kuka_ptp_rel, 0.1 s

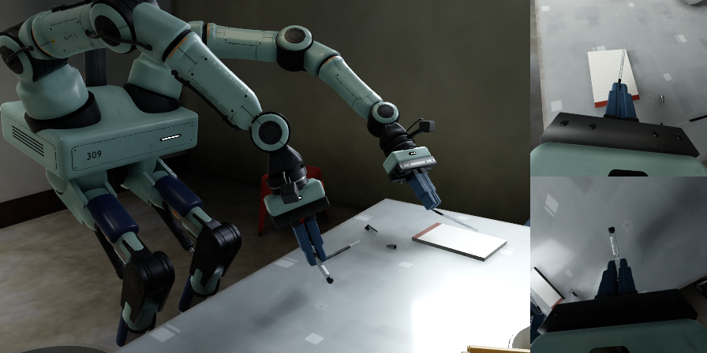R joints -9 67 4 65 131 -27 83, 518 -24 56, 32 10 -94, -58 -77 -27, 8. L joints 38 69 38 57 -2 15 107, 582 300 70, 68 -31 -67, -42 -91 0, 1. Torso joints 141. Camera 965 -635 419, -64 71 -28, 75 66 -5

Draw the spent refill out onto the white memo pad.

R: PTP_REL {A1 -0.53, A2 1.60, A3 -0.08, A4 -2.83, A5 -0.47, A6 -3.57, A7 -2.34}
R: GRIP(0.0)
L: PTP_REL {A1 -0.28, A2 1.83, A3 0.43, A4 -2.39, A5 -0.09, A6 0.80, A7 -0.99}
L: GRIP(0.0)
